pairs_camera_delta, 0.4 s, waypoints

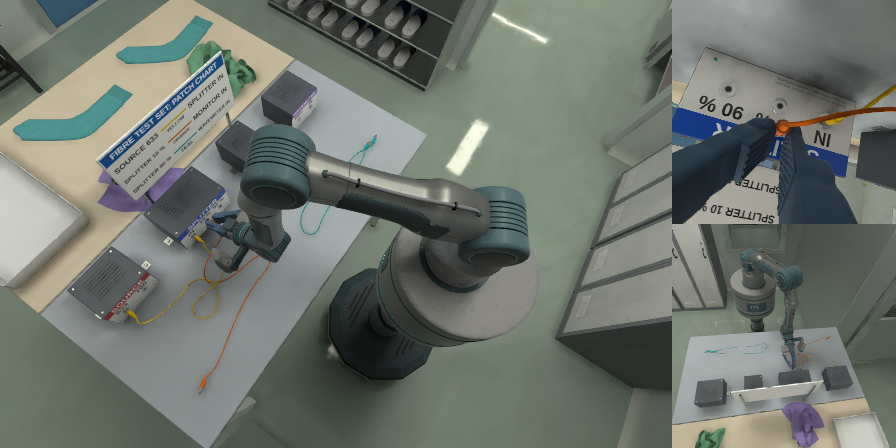R -360 -1 1055, -80 -20 57, -46 81 -37, 9. Base. Camera 1082, 8 -38 -92

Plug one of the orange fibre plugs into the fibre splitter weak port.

position x=-2 y=+3 z=+9 rotation rx=+0.0 ry=+0.3 rz=+0.4 grip=-9 | base forward=+0 left=+0 turn_left=+0.0
